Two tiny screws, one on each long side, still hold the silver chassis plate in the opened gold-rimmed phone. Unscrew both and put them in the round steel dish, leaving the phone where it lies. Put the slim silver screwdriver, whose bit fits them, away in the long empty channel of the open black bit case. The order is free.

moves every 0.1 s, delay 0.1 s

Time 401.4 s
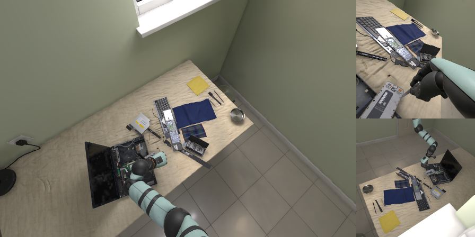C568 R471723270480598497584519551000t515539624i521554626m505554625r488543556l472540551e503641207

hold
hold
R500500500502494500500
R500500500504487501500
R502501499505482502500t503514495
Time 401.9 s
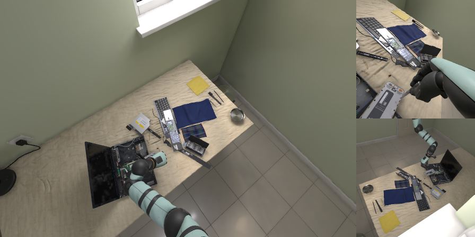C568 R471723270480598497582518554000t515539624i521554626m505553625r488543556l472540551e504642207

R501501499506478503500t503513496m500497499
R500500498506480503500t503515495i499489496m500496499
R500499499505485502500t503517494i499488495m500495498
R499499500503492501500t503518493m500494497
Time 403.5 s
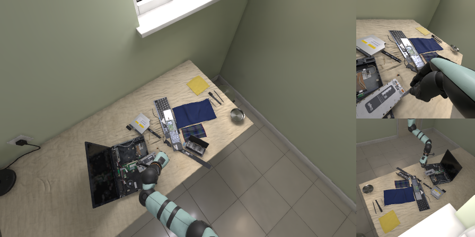C568 R471724270476597500556514581000t516539624i521554626m505553625r488543555l472540551e521646197

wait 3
R501500500
R501501500
hold
hold
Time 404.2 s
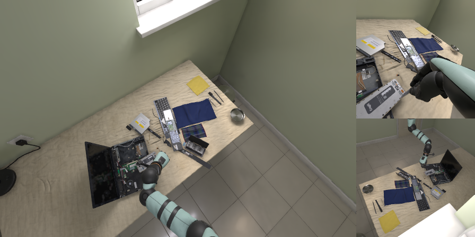C568 R472724270476597500556514581000t516539624i521554626m505553625r488543555l472540551e522647197

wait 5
R500501500
R500502500
R501502500
R500503500
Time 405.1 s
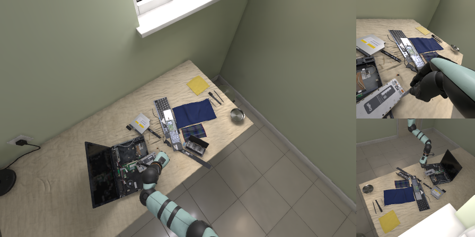C568 R472725270476597500556514581000t516539624i521554626m505553625r488543555l472540551e522647197

R500504500
R500504500
R500504500
R500504500
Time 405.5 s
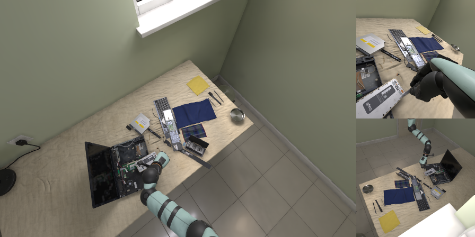C568 R472726270476597500556514581000t516539624i521554626m505553625r488543555l472540551e521647197

R500503500
R500502500t502512496m500496498
R500502500
hold
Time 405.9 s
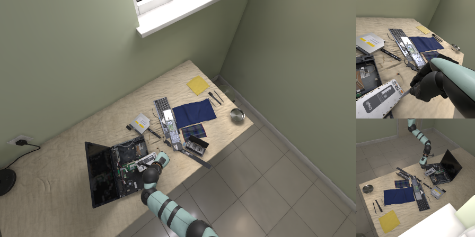C568 R472727270476597500556514581000t516539624i521554626m505553625r488543555l472540551e521646197

Rt502514495
Rt502516494i499489495m500495497
Rt503517493i499488495
Rt503518493m500494497
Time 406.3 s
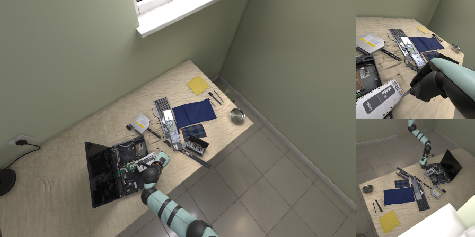C568 R472727270476597500556514581000t515539624i521553625m505553625r488543555l472540551e521646197

hold
hold
R498501498501500498500
R497501497502499497500
R498501498503494499500
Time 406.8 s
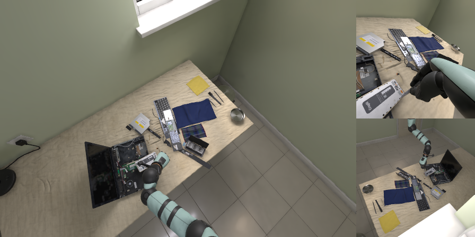C568 R472727270477597500557513581000t515539624i521554626m505553625r488543555l472540551e521646197

R500502499504488501500
R502502498505482503500
R501502498507477504500
R503503498508475504500
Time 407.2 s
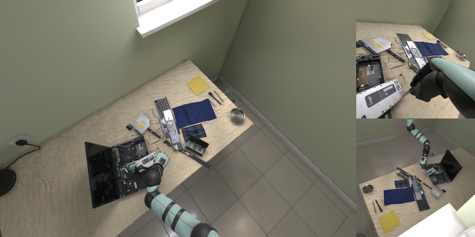C568 R471727270477597502546509588000t515539624i521554626m505553625r488543555l472540551e527647194

R501502498507475504500
R501502498506479503500
R500501498505485503500
R499501498503491502500
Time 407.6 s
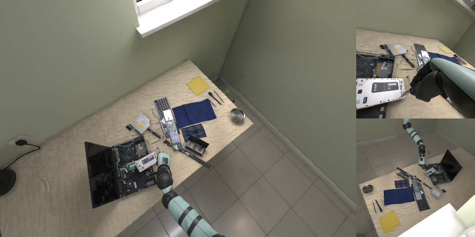C568 R472728269471596503508499600000t515539624i521554626m505553625r488543555l472540551e538647186

hold
hold
Ri499487494
hold
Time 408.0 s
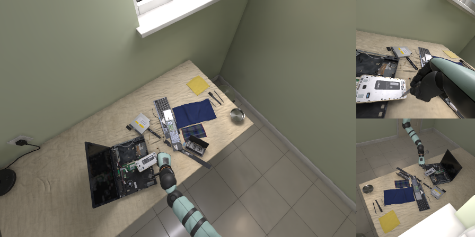C568 R472727269469595503500497600000t515539624i521554626m505553625r488543555l472540551e540647184

hold
R500502500502494501500
R500502500504488502500
R502503499505482502500
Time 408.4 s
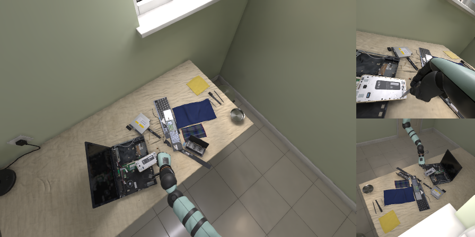C568 R472727269469595503497495600000t515539624i521553625m505553625r488543555l472540551e540647183

R501503499507477503500
R501502499507475504500
R501502499507474504500
R501503499508474504500
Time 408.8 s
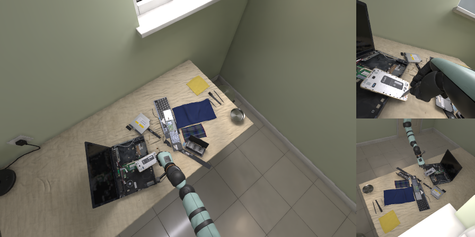C568 R472728269464593502466486593000t515539624i521553625m505553625r488543555l472540551e537647180

R501503499508475504500
R501502499508475504500
R501502500508474503500
R501503500508474503500
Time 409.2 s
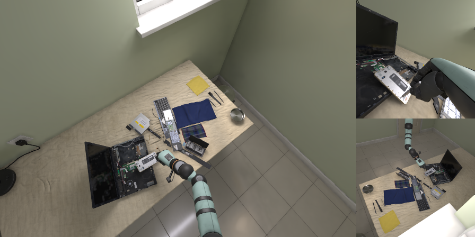C568 R473728269459591499436472571000t515539624i521553625m505553625r488543555l472540551e532647190

R500502500508475503500
R500502498509475503500
R499502496511475502500
R499501495512476501500
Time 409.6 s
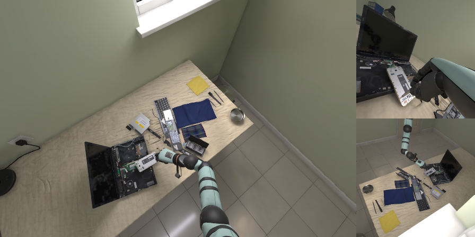C568 R473728269457590496416461538000t515539624i521553625m505553625r488543555l472540551e534645211

R498501494513476499500
R497500494514476497500
R495500494514476496500
R495500494513476495500
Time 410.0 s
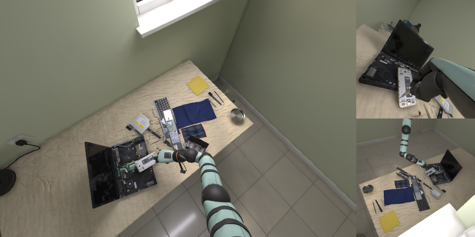C568 R473728267459591499409459498000t515539624i521553625m505553625r488543555l472540551e535640228

R495500495512476494500
R495501495510480495500
R497501497507485496500
R499501499503491497500
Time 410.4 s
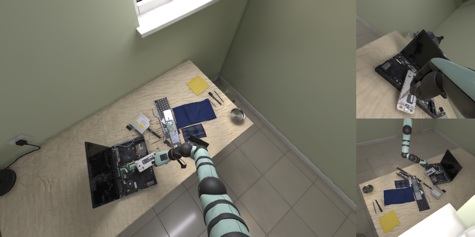C568 R471727265465594504413469461000t515539624i521553625m505553625r488543555l472540551e532637233

R499501500501497499500
hold
hold
hold
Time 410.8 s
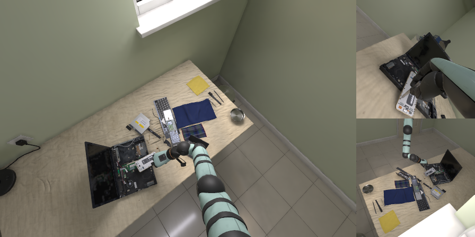C568 R471727265467594504416472453000t515539624i521553625m505553625r488543555l472540551e531637235

hold
hold
R500500501
R500499501
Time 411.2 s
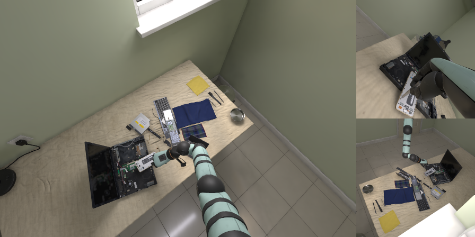C568 R471727265467594504416472453000t515539624i521553625m505553625r488543555l472540551e531637235

R500498500
R500497500t503512496i499490496m500497499
R500497500
R500497500
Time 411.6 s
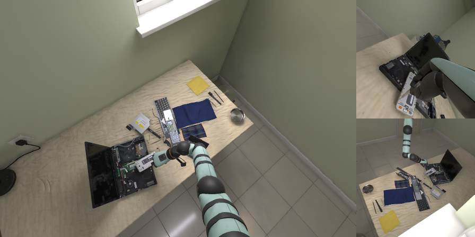C568 R471726265467594504416473454000t515539624i521554625m505553625r488543555l472540551e531637234

R500497500
R500497500
R500496500
R500497499
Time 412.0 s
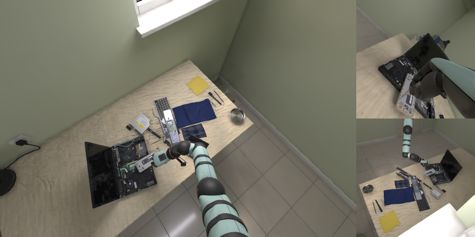C568 R471725265467594504416473453000t516539624i521554625m505553625r488543555l472540551e531638232

R500497500
R500497500
R500497501499502500500
R501498502495510503500
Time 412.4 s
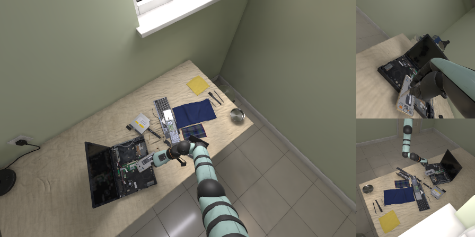C568 R471723265467594504416473454000t516539624i521554625m505553625r488543555l472540551e531638231

R503499503489521506500
R505500506482532507500t503513495m500496498
R505501509478540507500
R504502508479540504500t503515495i499489496m500495498
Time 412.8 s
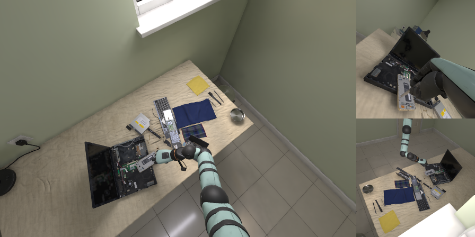C568 R472723267460592498409460495000t516539624i521554625m505553625r488543555l472540551e534641226

R501501505481536500500t503517494i499488495m500495497
R498500504484534498500t503518493i499487494m500494497
R498500502488534496500i499486494
R498500499490534495500t503518493
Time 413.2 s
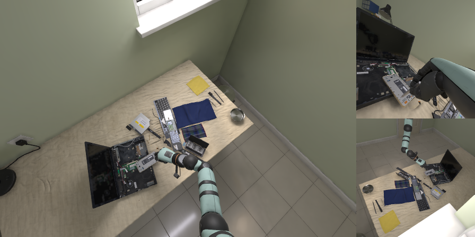C568 R472723269458591495422467553000t516539624i521554625m505553625r488543555l472540551e533647203

R497498499491532495500
R498498500493529495500
R499498500494526495500
R499499499494526496500
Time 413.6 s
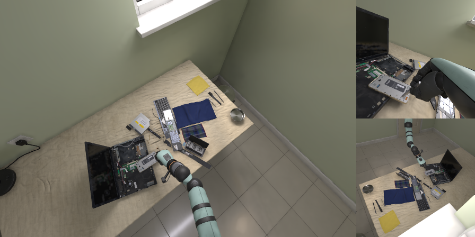C568 R472723269464593500453481586000t516539624i521554625m505553625r488543555l472540551e534647181

R498499500493526496500
R498499500493527496500
R498499500493527496500
R498500500493528496500
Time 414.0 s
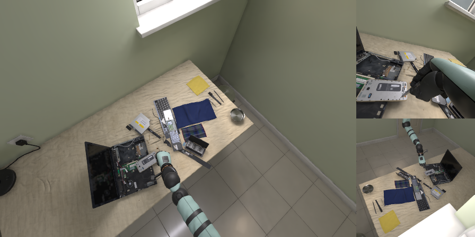C568 R472723269470595503490493599000t516539624i521554625m505553625r488543555l472540551e541646180

R498500501492531496500
R497500500490533496500
R497500500490532496500
R497500500491528496500
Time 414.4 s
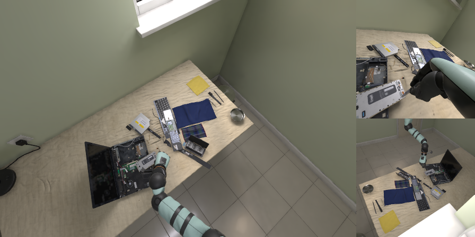C568 R472723270475597504531504595000t516539624i521554625m505553625r488543555l472540551e533647190

R498501499494519496500
R498502499497509498500
Rt503515494i499488495m500496498
R499500500499500499500t502512496i499489496m500497499
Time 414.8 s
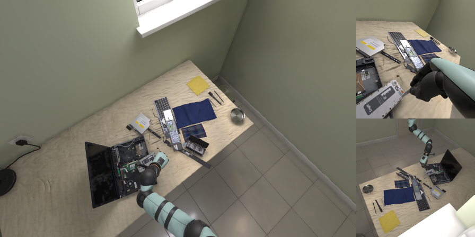C568 R471724270479598502557510581000t516539624i521554625m505553625r488543555l472540551e520646197

hold
R500500500i499489496
hold
hold
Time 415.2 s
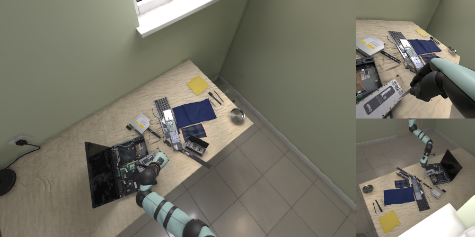C568 R471724270480598502557510581000t515539624i521554626m505553625r488543555l472540551e519646198

hold
R500500499
R500501498
hold
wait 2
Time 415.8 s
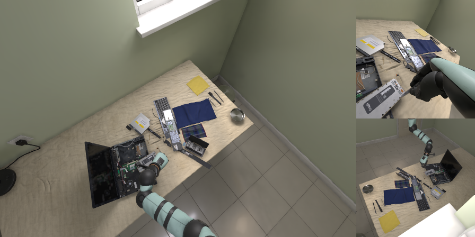C568 R471724269480598502557510581000t515539624i521554626m505553625r488543555l472540551e519646197

hold
hold
R499500500
hold
hold
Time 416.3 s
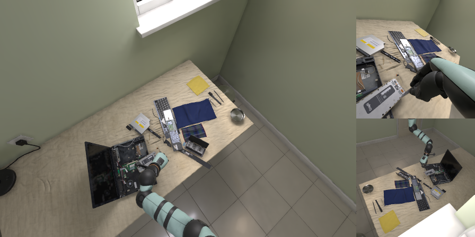C568 R471724269480598502557510581000t515539624i521553626m505553625r488543555l472540551e519646198

hold
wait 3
R499499500
hold
hold
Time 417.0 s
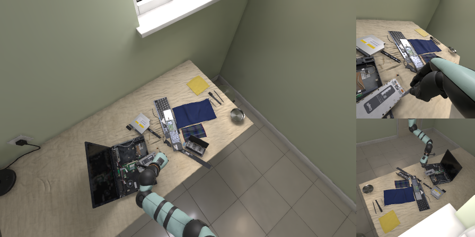C568 R471724269480598502557510581000t515539624i521553626m505553625r488543555l472540551e519646198

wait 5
R500501499
hold
R500502500
R500503501
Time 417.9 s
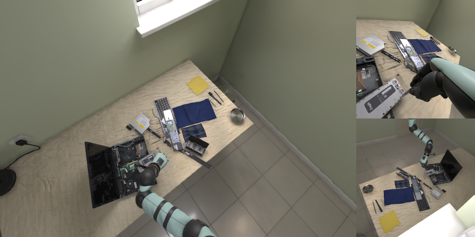C568 R471724269480598502557510581000t515539624i521553626m505553625r488543555l472540551e519646198

R500503500
R500503499
R500504500
R500504500
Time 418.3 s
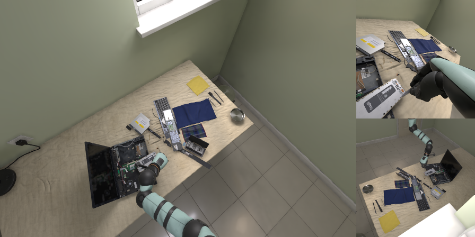C568 R471725269480598502557510581000t515539624i521553626m505553625r488543555l472540551e519646198

R500503500
R500503500
R500503500
R500502500
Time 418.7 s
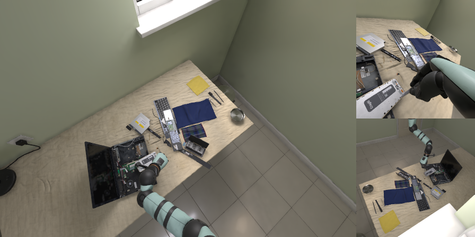C568 R471727269480598502557510581000t515539624i521553626m505553625r488543555l472540551e518646198

hold
Rt503515495m500495498
Rt503517494i499488495m500494497
Rt503518493i499487495m500493497
hold
Ri499487494
hold
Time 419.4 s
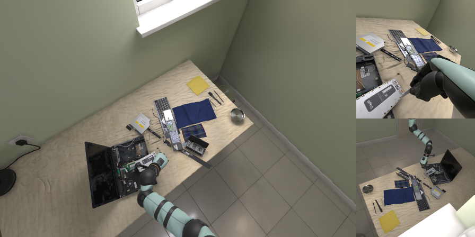C568 R471727269480598502557510581000t515539624i521554626m505553625r488543555l472540551e518646198

R500501500500499500500
R501501500501494502500t503512496i499490496m500497498
R502501501502488503500t503514495i499489496m500496498
R504502500504481504500t503516494i499488495m500495497
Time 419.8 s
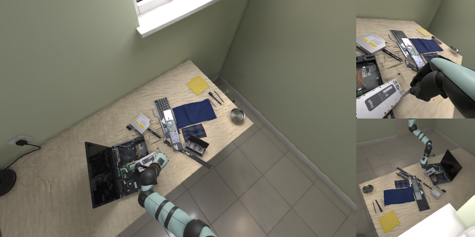C568 R471727269479598501554510584000t516539624i521554625m505553625r488543555l472540551e521646197

R502501500506476505500t502518493i499486494m500494497
R503501498507475504500
R500501499508476504500
R500500499507479504500
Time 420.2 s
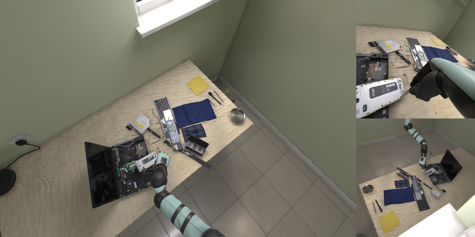C568 R472727269474596501524506597000t516539624i521554626m505553625r488543555l472540551e534647189

R501500499505484503500
R500500499503492502500
Rt502515495i499488496m500495498
Rt501512496i499490496m500497499
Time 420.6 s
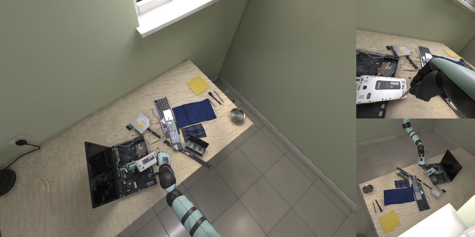C568 R472727269470595501501499600000t516539624i521553625m505553625r488543555l472540551e539647184

hold
hold
hold
hold
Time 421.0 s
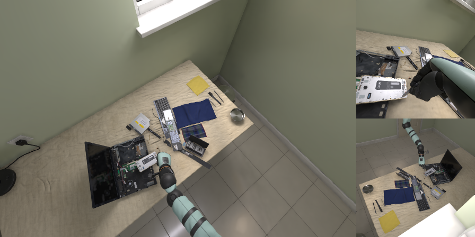C568 R472727269469595502501498600000t516539624i521554626m505553625r488543555l472540551e539647184

hold
hold
hold
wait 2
R500500500
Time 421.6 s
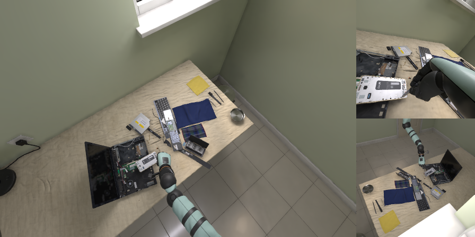C568 R472727269469595502501498600000t516539624i521554626m505553625r488543555l472540551e539647184

R500499501
R500497501500501500500
R500496501499503499500
R500497500498506499500
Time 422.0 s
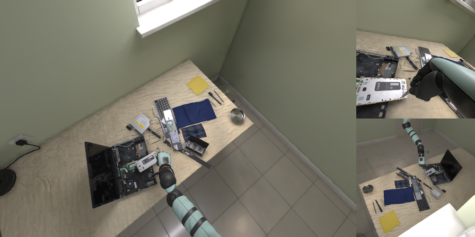C568 R472727269470595502502499600000t516539624i521554626m505553625r488543555l472540551e539647184

R499497500498508499500
R499497500497510498500
R499496500497511498500t501513495m500496498
R499496500497511498500
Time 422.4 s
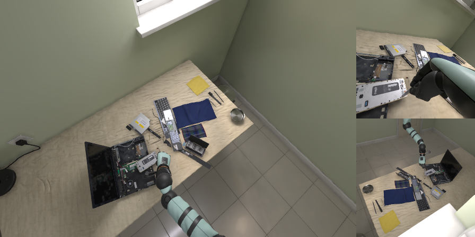C568 R472725269472596502515502599000t516539624i521554626m505553625r488543555l472540551e538647186

R499497500496512498500t501515494i499488495m500495497
R498497501496514497500t502517494m500494497
R498496501496515497500t503518493i499487495m500493496
R499497501495516497500
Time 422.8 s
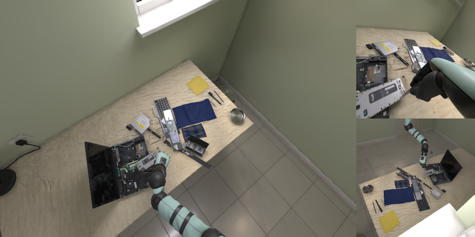C568 R471724269475597502535507594000t515539624i521553626m505553625r488543555l472540551e532647191

R500499502495516497500
R498500502496513498500
R500502501497510498500t503515494i499489495m500495497
Rt503513496i499490496m500496498
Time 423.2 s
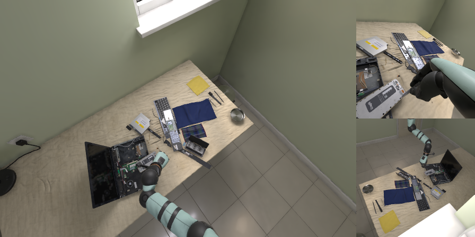C568 R471723270478598501552511584000t515539624i521553626m505553625r488543555l472540551e522647196

Rt502512496
hold
R499500500500501500500
hold
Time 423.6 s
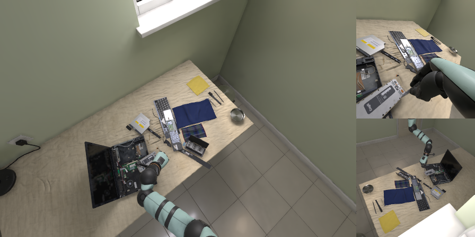C568 R471723270479598501556511582000t515539624i521553626m505553625r488543555l472540551e520646197

hold
hold
R500499500
R500497500500499500500
R499496500501498499500
